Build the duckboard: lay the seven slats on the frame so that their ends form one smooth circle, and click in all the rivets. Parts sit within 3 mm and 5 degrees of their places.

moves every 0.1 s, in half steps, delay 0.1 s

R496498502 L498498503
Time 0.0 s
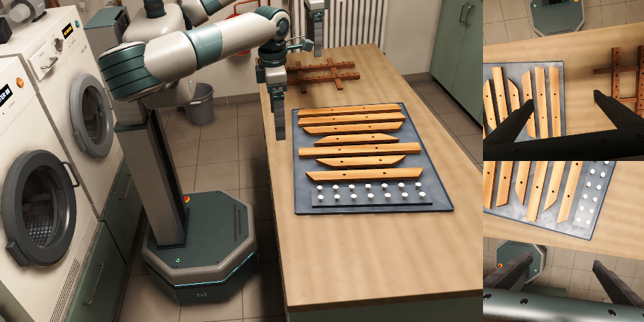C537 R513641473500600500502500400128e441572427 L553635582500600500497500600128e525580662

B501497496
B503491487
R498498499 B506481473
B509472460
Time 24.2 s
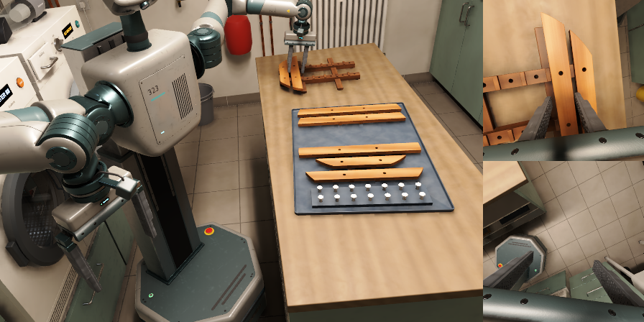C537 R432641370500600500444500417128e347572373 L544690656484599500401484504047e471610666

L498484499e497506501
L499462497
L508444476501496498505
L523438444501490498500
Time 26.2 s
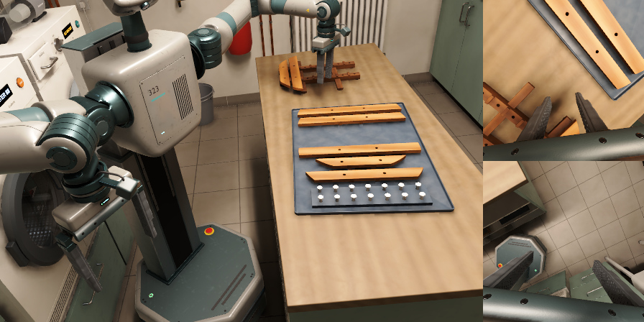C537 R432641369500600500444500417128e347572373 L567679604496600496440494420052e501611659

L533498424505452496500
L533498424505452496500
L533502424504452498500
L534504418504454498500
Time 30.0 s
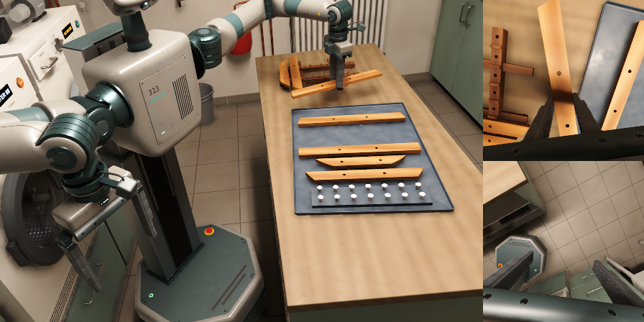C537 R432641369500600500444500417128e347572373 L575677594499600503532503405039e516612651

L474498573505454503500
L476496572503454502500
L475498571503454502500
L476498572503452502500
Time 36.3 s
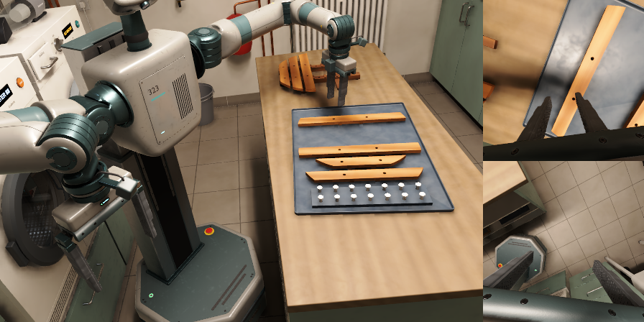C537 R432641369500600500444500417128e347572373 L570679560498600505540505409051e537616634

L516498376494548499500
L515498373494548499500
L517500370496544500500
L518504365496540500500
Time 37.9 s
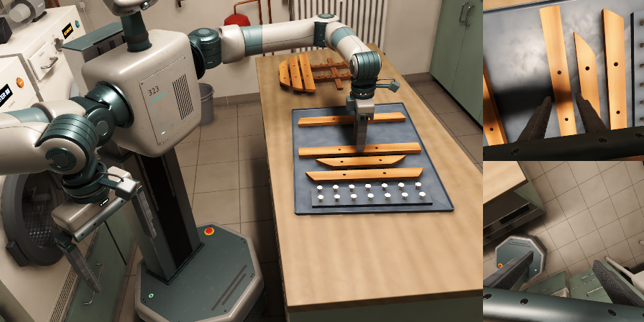C537 R432641369500600500444500417128e347572373 L577689506500600500491500400051e563623590

L498534503
hold
hold
hold
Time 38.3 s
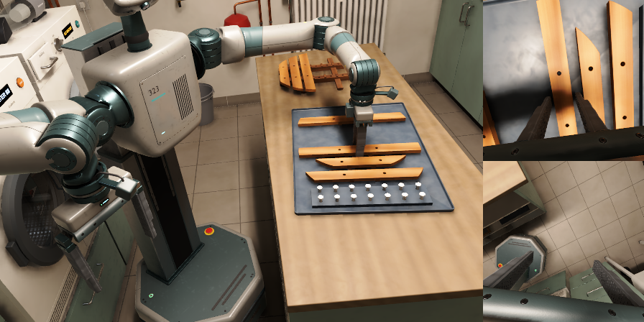C537 R432641369500600500444500417128e347572373 L576694506500600500491500400051e563626591

L499500502501500498474
hold
hold
hold
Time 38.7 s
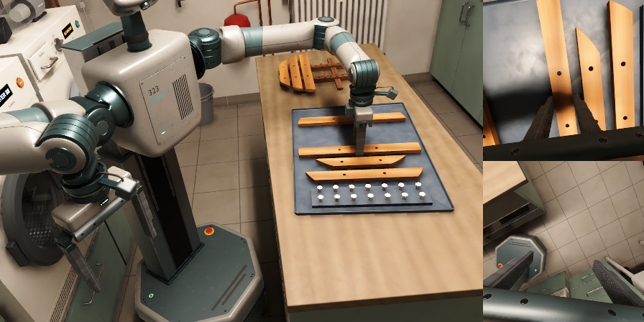C537 R432641369500600500444500417128e347572373 L576694507500600500491500400039e563626591

L499496502
L499476502e502484501
L499452506498500499500
L497424528498502499500
L494410555499504502500
L494422590499510502500
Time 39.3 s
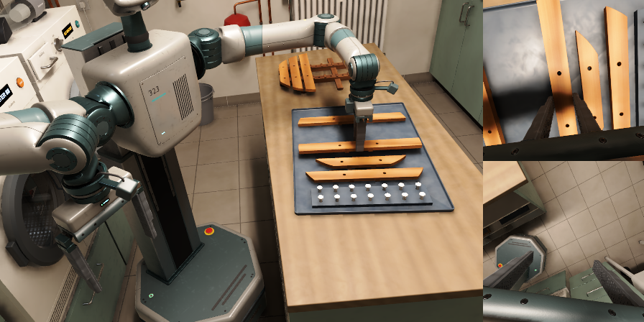C537 R432641369500600500444500417128e347572373 L576688507501600500491500400039e563622592

L492444615499518502500
L492468631497528501500
L490484635497536501500
L488494634496540502500
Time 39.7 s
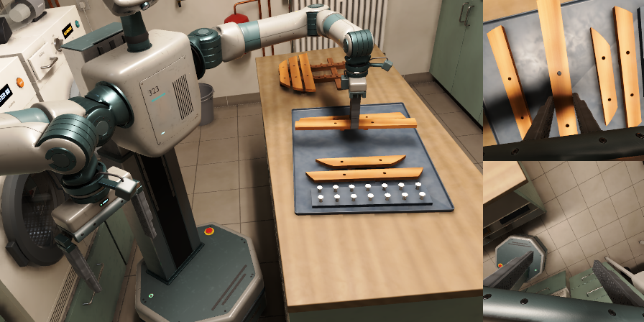C537 R432641369500600500444500417128e347572373 L576678521500600499484499401039e556618608

L489498632496544502500
L491498629496546502500
L489498627496546502500
L489498627496546502500
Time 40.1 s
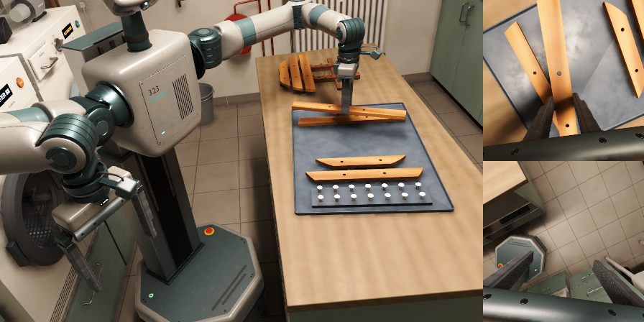C537 R432641369500600500444500417128e347572373 L574677546499600496458496409039e544617627

L489498627497546501500
L489498627499546502500
L488498629498546503500
L489498627498546503500
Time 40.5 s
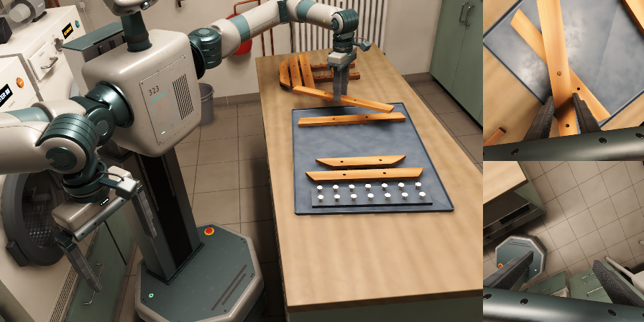C537 R432641370500600500444500417128e347572373 L573677567496600495436494424039e529614642

L488496629498546503500
L488498629498546503500e427492546
L488498629498546503500e431496540
L489498627500546504500
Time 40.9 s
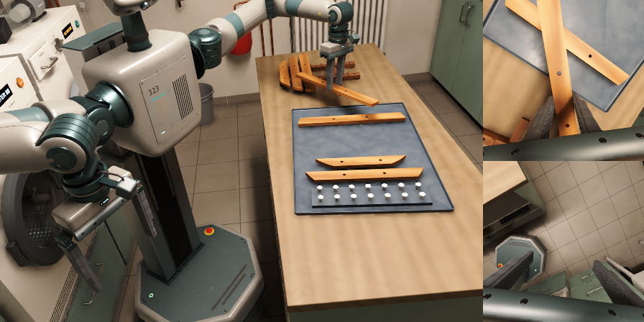C537 R432641370500600500444500417128e347572373 L572677588493600494418491443039e516612651

L488498629500546504500
L488496629500546504500
L488498629500546504500
L489498632501546503500e459496517
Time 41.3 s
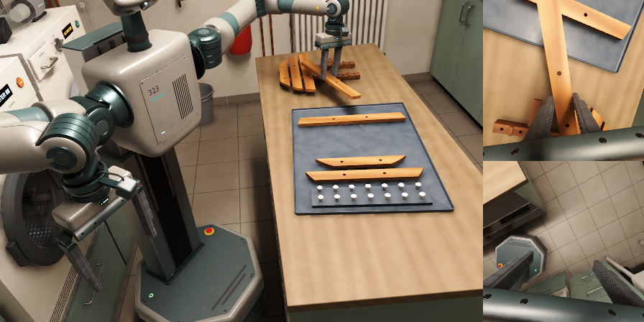C537 R432641370500600500444500417128e347572373 L571678607489599495407488464039e505611657

L488498634501544503500e463498515
L489500636501540503500e463500515
L487504638501534503500
L491516633502524501500
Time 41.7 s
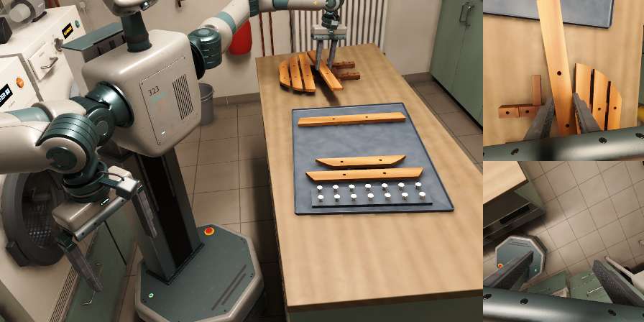C537 R432641370500600500444500417128e347572373 L569678628486599498402486489039e498610660

L490526623502516501500
L493534592
L495534561503504499500
L495526530
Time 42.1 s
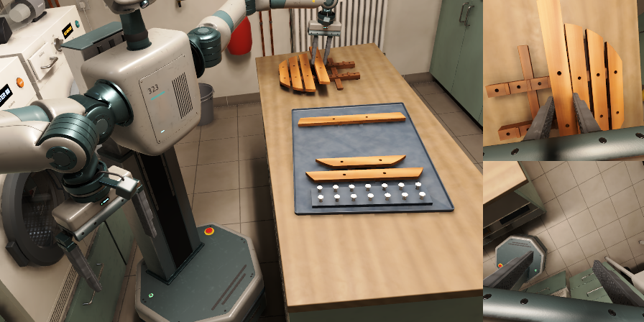C537 R432641370500600500444500417128e347571373 L568681652484599499401484503039e494609661

L497512512
hold
hold
hold
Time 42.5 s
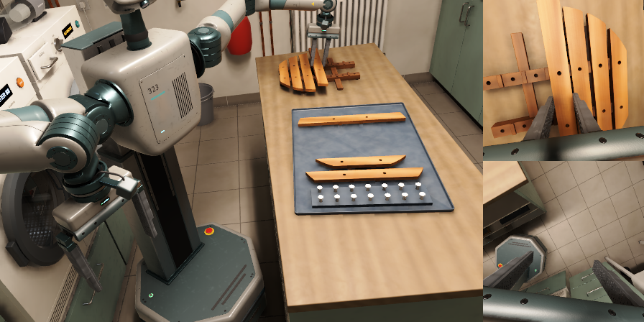C537 R432641370500600500444500417128e347571373 L568685656485599501401485504039e494609661

L498508499
L498518499
L498524499e506510499
L500522500
L500514500500500500500
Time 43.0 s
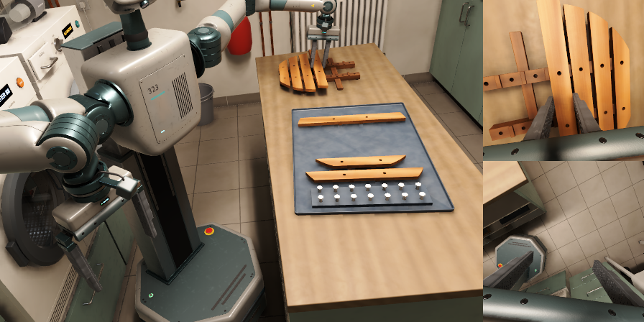C537 R432641370500600500444500417128e347571373 L568688656485599501401485504039e494609661

L503506499
hold
hold
L500498500
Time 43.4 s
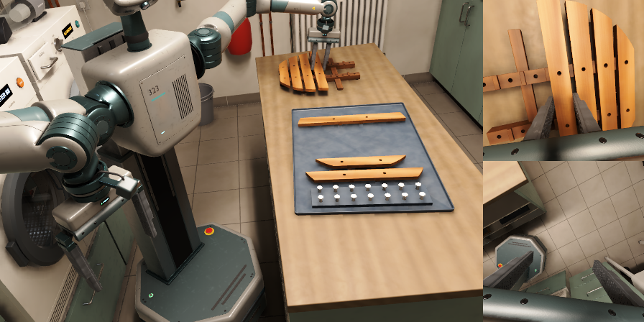C537 R432640370500600500444500417128e347572373 L568690656485599501401485504039e495610661

hold
hold
L500500500500500500510
L500500500500500500508
hold
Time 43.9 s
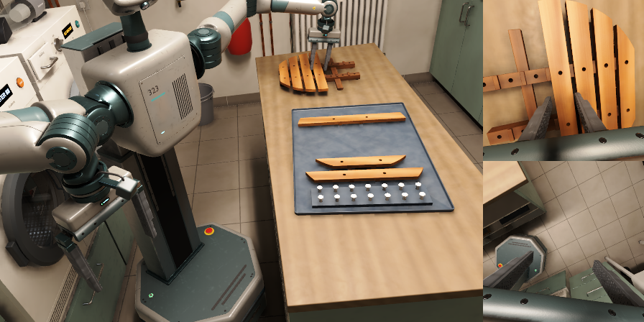C537 R432641370500600500444500417128e347572373 L568690656484599501401484504049e495610661

hold
L497484498
L496460495
L501442472500496500505
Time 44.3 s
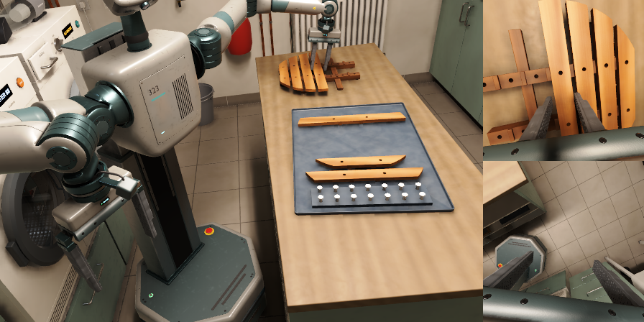C537 R432641370500600500444500417128e347572373 L568689656484599501401484504047e495610661

L505438435501490498500
L509448402499480497500
L511466387499468497500e520508494
L513480388499458497500
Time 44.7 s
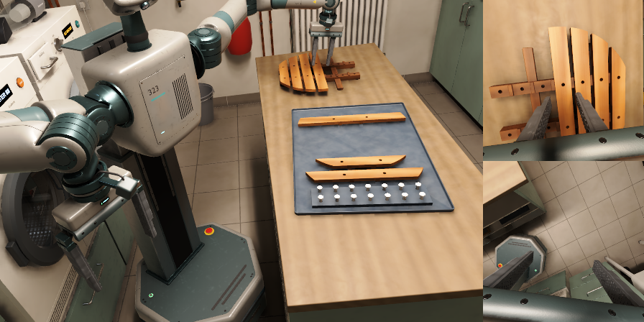C537 R432641370500600500444500417128e347572373 L569681647485599500401485499052e496609660

L510490396500452496500
L511496403500452496500
L508498406499452494500
L510498408499452494500
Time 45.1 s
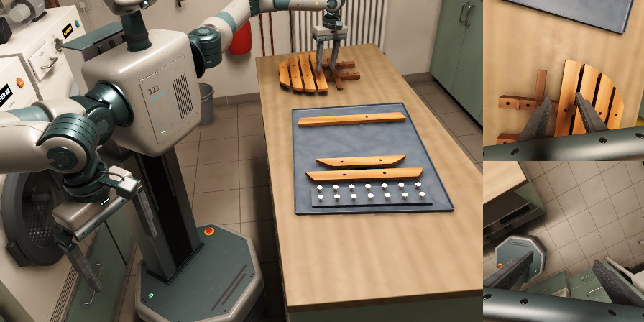C537 R432641370500600500444500417128e347572373 L572679628488599497405488471052e499610659

L510498408500452496500
L510498408500452496500
L510498408502452497500
L511498410503450495500
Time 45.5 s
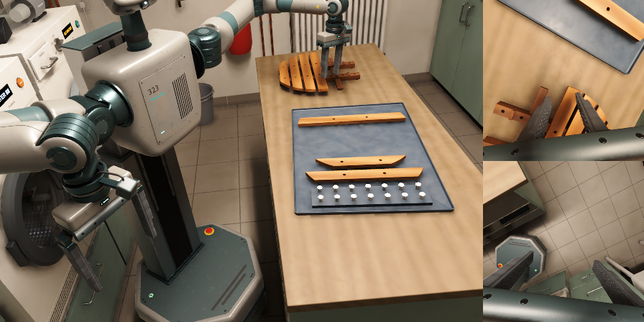C537 R432641370500600500444500417128e347572373 L574679612492600495416491446052e504610657

L511498410503450495500
L510498412503452495500
L508498411502452497500
L509498409502452497500
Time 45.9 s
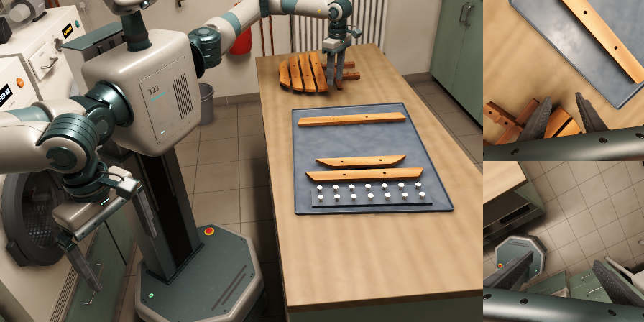C537 R432641370500600500444500417128e347572373 L576679598496600496434494425052e511611654

L511498410502452497500
L511498410504452498500
L508498411504452498500
L510500408504452498500
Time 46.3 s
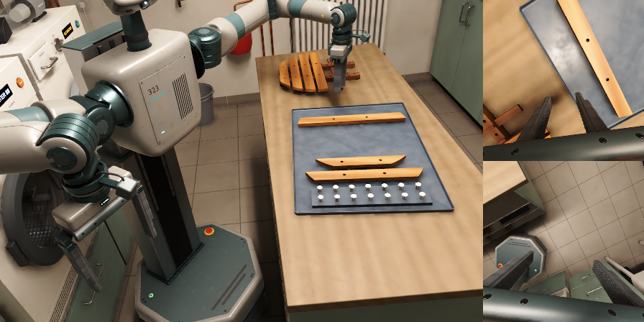C537 R432641370500600500444500417128e347572373 L577679583498600497457497410052e520612649

L510504400504452498500
L511514391503456499500
L512526385503464499500
L511536399503476499500
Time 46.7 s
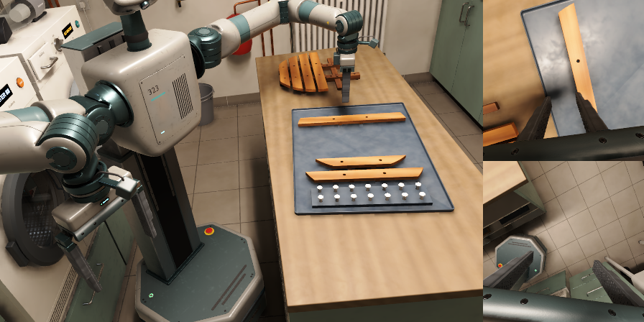C537 R432641370500600500444500417128e347572373 L579680566500600499483499402052e532615640

L506542426e551514447
L502538459500494500500
L499524483498498499500
hold
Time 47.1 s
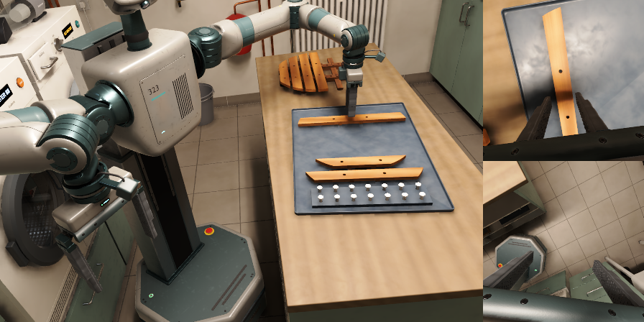C537 R432641369500600500444500417128e347572373 L581686554500600501491501400052e542618630

hold
hold
L499516502
L499530502
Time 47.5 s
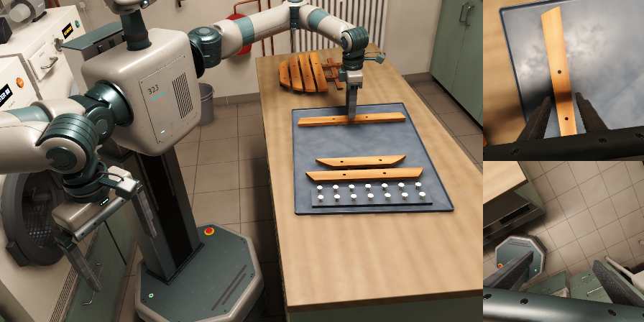C537 R432641369500600500444500417128e347572373 L581688553500600500491500400052e542618629

L499538502
L499532502
hold
L499508502
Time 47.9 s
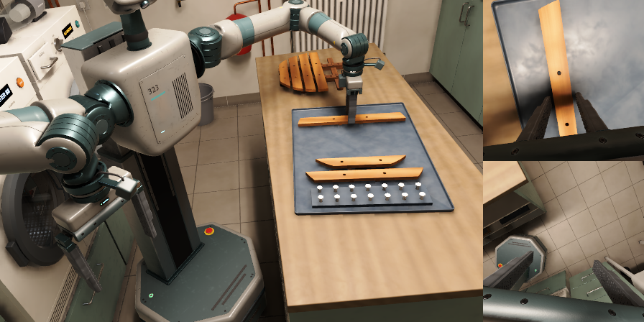C537 R432641369500600500444500417128e347572373 L581693553500600500491500400052e542619629

hold
L497498501500500500473
hold
hold
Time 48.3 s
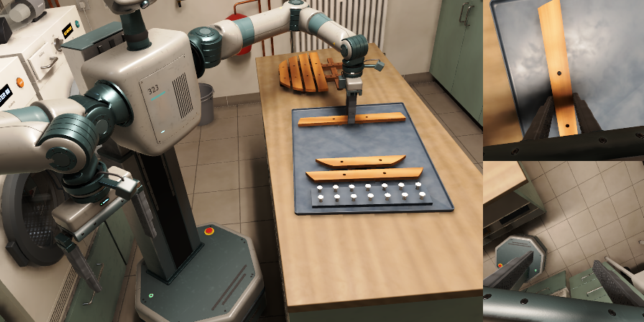C537 R432641369500600500444500417128e347572373 L581694554500600500491500400041e542619629

hold
L498494499
L499474502
L499448506500502500500
L498422534500506500500
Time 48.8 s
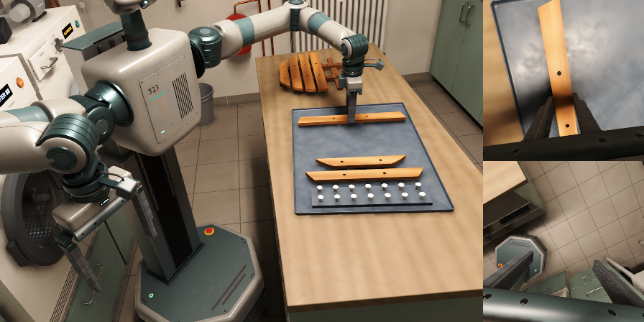C537 R432641369500600500444500417128e347572373 L581692554500600500491500400039e542619629

L497410562498512499500
L497424592497522501500
L496448608497534501500
L498472609496542502500
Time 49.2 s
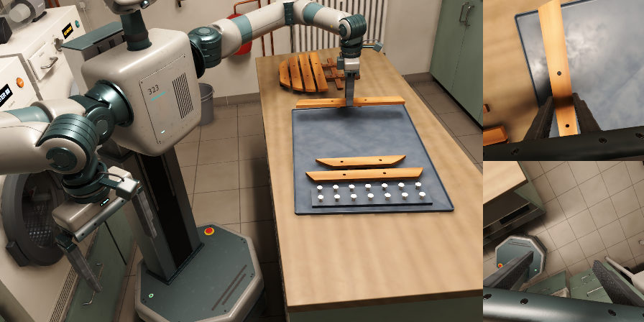C537 R432641369500600500444500417128e347572373 L581681561500600499485499401039e536616635

L498486602496548502500
L498494595496548502500e444494545
L498496591496548502500e447496540
L497498592497548501500e449498537
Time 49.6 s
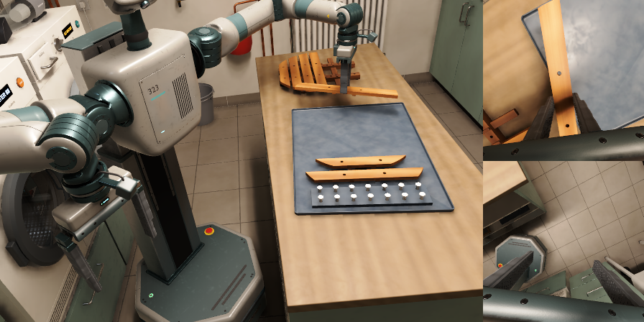C537 R432641370500600500444500417128e347572373 L581677579498600497460496408039e526613645

L497496592496548502500e454496533
L495498591496548502500e454496528
L495498591496548502500e459494524
L495498591498548503500e463496522
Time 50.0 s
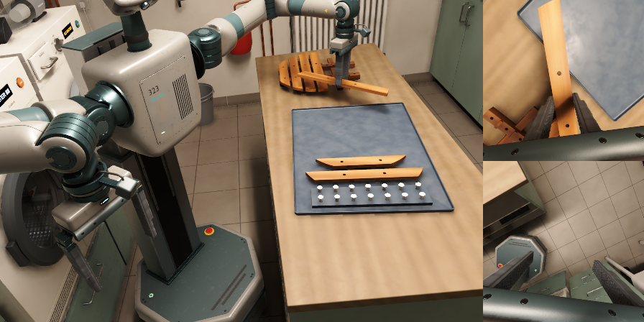C537 R432640370500600500444500417128e347572373 L581677594496600495437493423039e517612650

L497498592498548503500e468498518
L497498592498548503500
L497498592498550503500
L496496594498550503500
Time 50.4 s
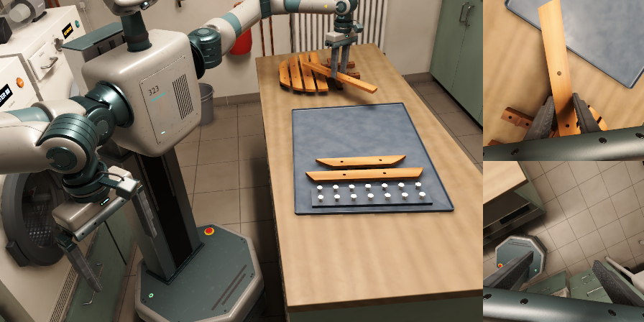C537 R432641370500600500444500417128e347572373 L581678611492600494416490446039e511612654

L494496593500550504500
L494498593500548504500
L496500594500548504500
L496502598500548504500
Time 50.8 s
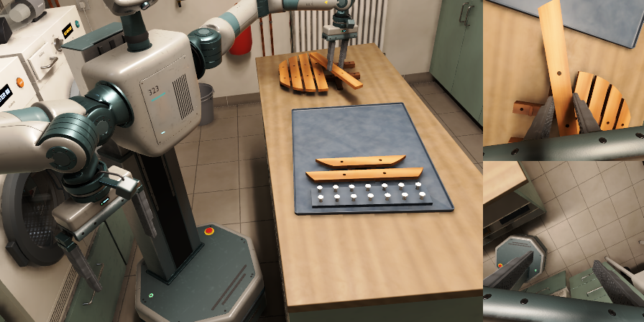C537 R432641370500600500444500417128e347572373 L580677626488599496405487472039e508611655

L498504607500548504500
L497512616502540504500e493502503
L496522620503532502500e493504503
L496532598e496504502
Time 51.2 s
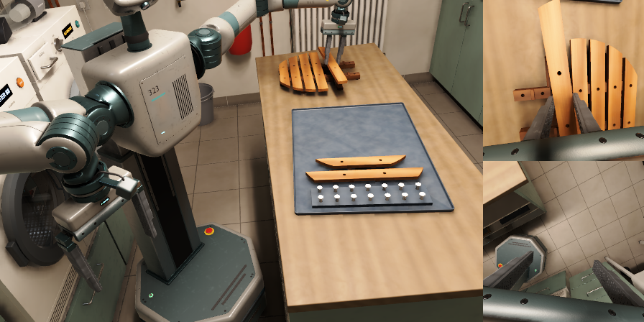C537 R432641370500600500444500417128e347572373 L580679644485599499401485498039e507610656

L497536569e502506501
L498526534e503500499
L497512512500502500500e503502499
hold
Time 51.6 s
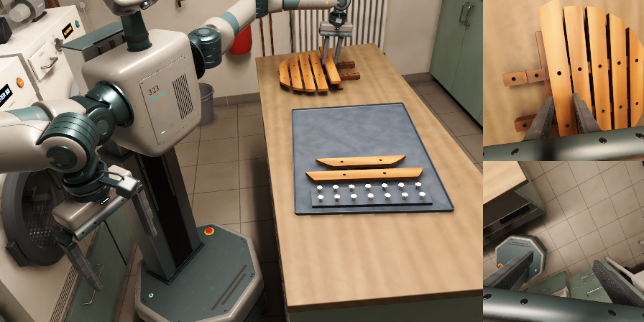C537 R432640370500600500444500417128e347572373 L580684655484599501401484503039e506611656

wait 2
L498498499
hold
L498504499
L498514499
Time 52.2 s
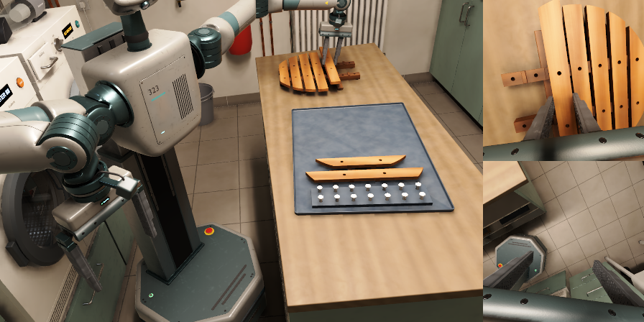C537 R432641370500600500444500417128e347572373 L580685655484599500401484504039e506611656

L498522499
L498524499
L498518499
L500512500
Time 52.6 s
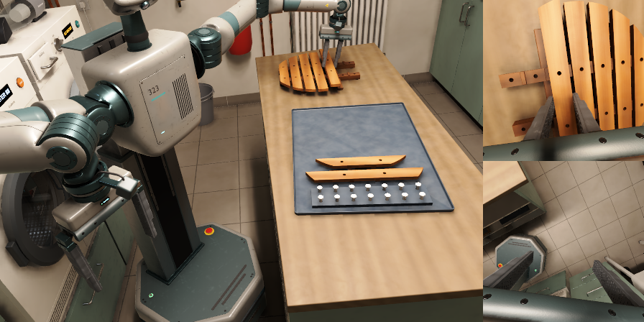C537 R432641370500600500444500417128e347572373 L580688655484599500401484504039e507611656

hold
hold
L500498500
hold
hold
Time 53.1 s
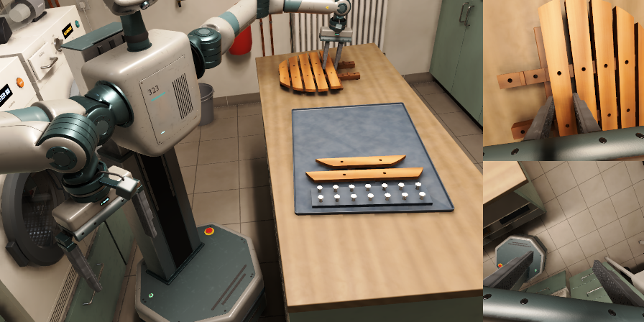C537 R432641370500600500444500417128e347572373 L581690655484599500401484504039e507611656

L500498500501500498510
L500498500501500498508
L498494499
L497474498
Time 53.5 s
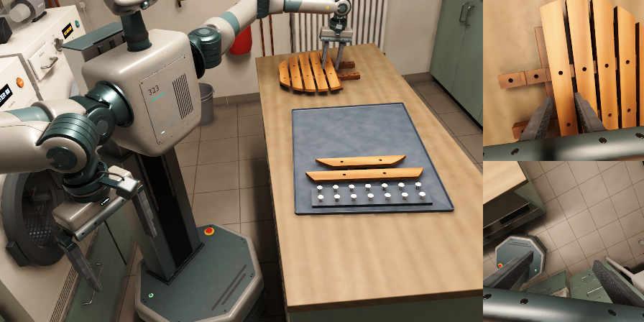C537 R432641370500600500444500417128e347572373 L581690655484599501401484504047e507611656

L496452488500500500505
L495438455498498499500
L493440416498494499500
L494456381500490500500e507504497
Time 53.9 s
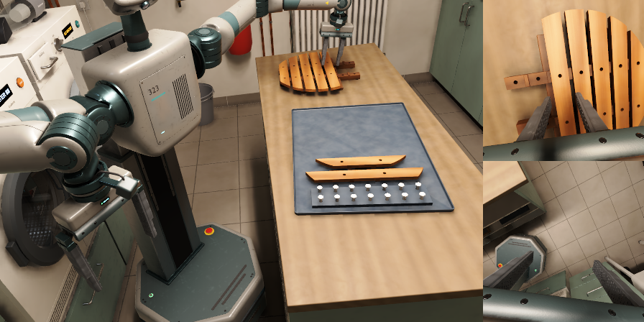C537 R432641370500600500444500417128e347572373 L581683651485599500401485503052e506611656

L493472364500484500500
L493486355499476497500
L492494354499468497500
L492498354499462497500
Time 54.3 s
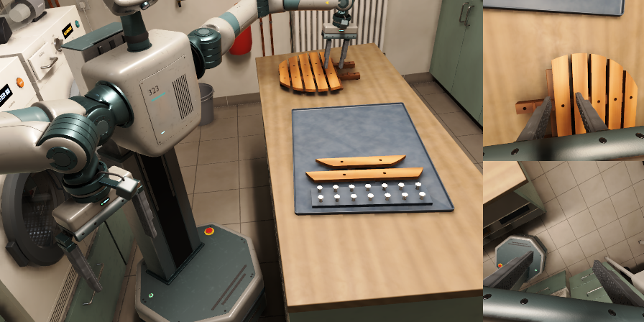C537 R432641369500600500444500417128e347572373 L580679629486599500401486493052e508611655

L493498352499458497500
L493498352498456496500
L494498350498456496500
L493498352499456494500
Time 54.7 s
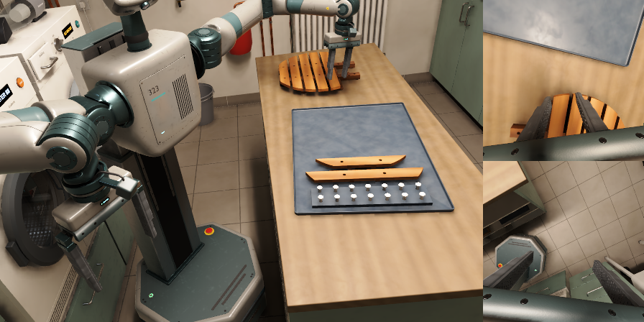C537 R432641370500600500444500417128e347572373 L579679605489599497405488470052e513612653

L493498352500456496500
L493500355500456496500
L493498355499456497500
L493498355499456497500
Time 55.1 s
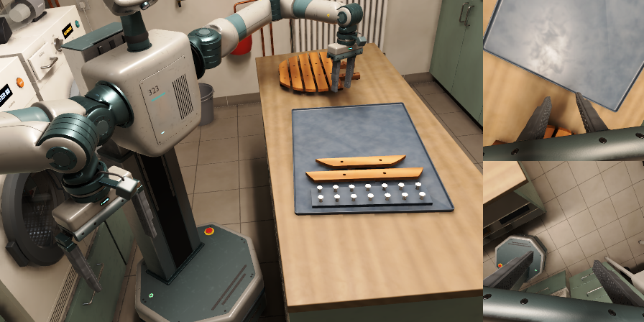C537 R432641370500600500444500417128e347572373 L578679581493600496415491448052e523613646

L493498355501456498500e584512429
L493498355502456497500e586510422
L493498355502456497500e588508411
L493498355502456497500e586508403
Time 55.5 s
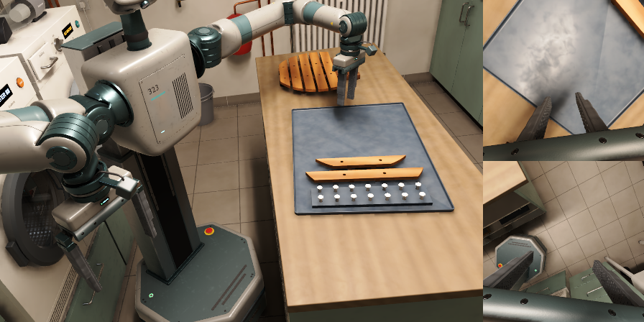C537 R432641369500600500444500417128e347571373 L577679557495600495431493428052e536615635

L493496355502456497500
L494496358502456497500
L492498357504456498500
L494498358504456498500
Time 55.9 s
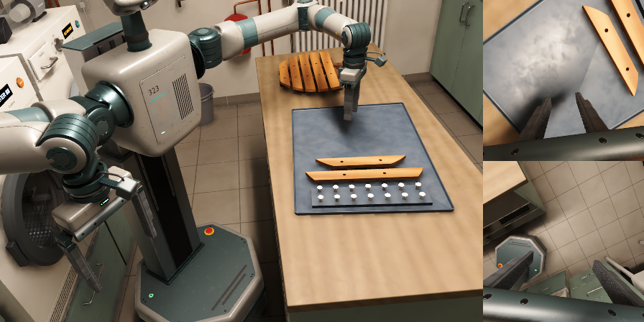C537 R432641369500600500444500417128e347572373 L576679533498600496451496413052e550617618

L492498357504456498500
L492498357502458497500e557502362
L491500358501462498500e549502361
L492502357501468498500e541502358
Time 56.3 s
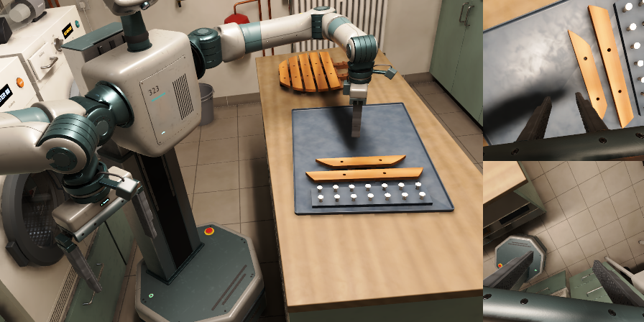C537 R432641369500600500444500417128e347572373 L575679509500600499474499403052e561618596

L493506359501474498500e533502356
L493518364501480498500
L494530376
L494540407498494499500
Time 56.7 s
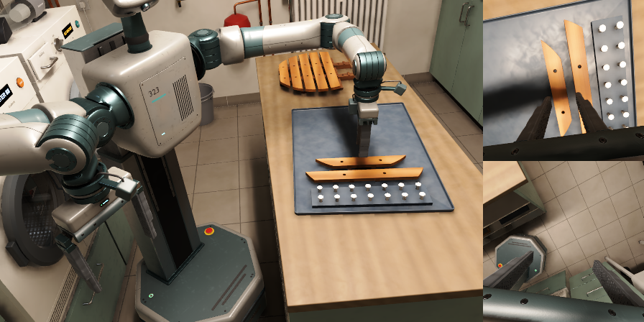C537 R432641369500600500444500417128e347572373 L574681485500600500489500401052e567618573

L496544441
L497532475
L500516493498500499500
hold
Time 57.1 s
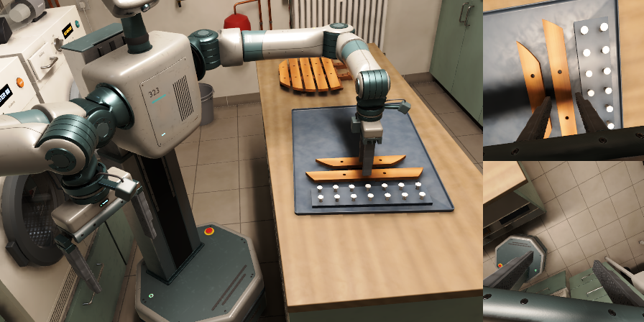C537 R432641369500600500444500417128e347573373 L573687475500600500491500400052e568622560

hold
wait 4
L500498504
hold
hold
